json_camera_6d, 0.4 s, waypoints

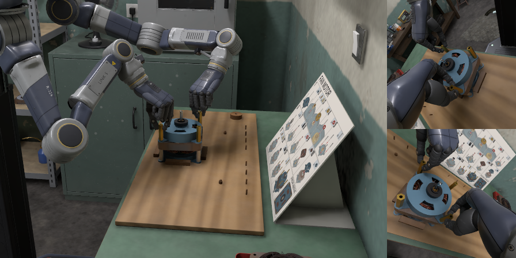R -95 -9 1334, -1 92 39, 98 9 -19, 1, tips 15 35 124, 16 58 125, 6 45 63, -10 43 56, -22 42 51. L 20 -49 1433, -1 92 39, 67 -28 69, 1, tips 16 -36 124, 16 -58 125, 7 -45 63, -10 -43 56, -22 -42 51. Base. Camera 643, 2 -92 -39
{"right": {"position": [-0.095, -0.009, 1.334], "rotation": [0.211, -0.380, 0.901, 0.977, 0.094, -0.190], "gripper": 0.001, "thumb": [0.015, 0.035, 0.124], "index": [0.016, 0.058, 0.125], "middle": [0.006, 0.045, 0.063], "ring": [-0.010, 0.043, 0.056], "little": [-0.022, 0.042, 0.051]}, "left": {"position": [0.020, -0.049, 1.433], "rotation": [-0.743, -0.273, 0.612, 0.670, -0.284, 0.686], "gripper": 0.001, "thumb": [0.016, -0.036, 0.124], "index": [0.016, -0.058, 0.125], "middle": [0.007, -0.045, 0.063], "ring": [-0.010, -0.043, 0.056], "little": [-0.022, -0.042, 0.051]}, "base": [0.000, 0.000, 0.000]}

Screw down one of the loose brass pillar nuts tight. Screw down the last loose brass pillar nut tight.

{"right": {"position": [-0.095, -0.009, 1.334], "rotation": [0.017, -0.391, 0.920, 1.000, 0.020, -0.010], "gripper": 0.007, "thumb": [0.015, 0.032, 0.124], "index": [0.016, 0.061, 0.126], "middle": [0.006, 0.045, 0.063], "ring": [-0.010, 0.043, 0.056], "little": [-0.021, 0.041, 0.051]}, "left": {"position": [0.021, -0.049, 1.432], "rotation": [-0.859, -0.213, 0.466, 0.512, -0.330, 0.793], "gripper": 0.006, "thumb": [0.015, -0.033, 0.124], "index": [0.016, -0.062, 0.125], "middle": [0.007, -0.045, 0.063], "ring": [-0.010, -0.042, 0.056], "little": [-0.021, -0.041, 0.052]}, "base": [0.000, 0.000, -0.001]}
